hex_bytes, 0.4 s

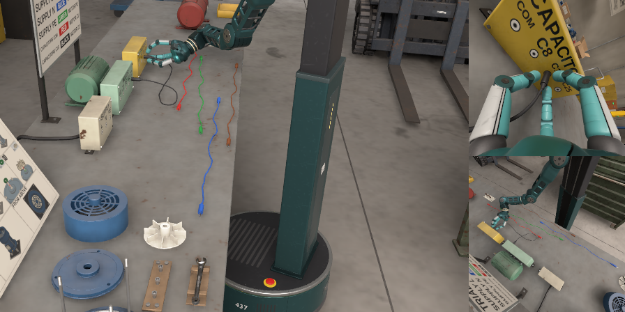R -297 760 2137, -97 24 4, -9 -48 87, 25, tips 0 -21 153, 18 10 152, -17 10 152. Base. Camera 815, 3 49 87, 100 -5 0

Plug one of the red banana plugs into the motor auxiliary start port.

90885D715800800800DFC8008307F97D77EB7F48367E57F6800800800
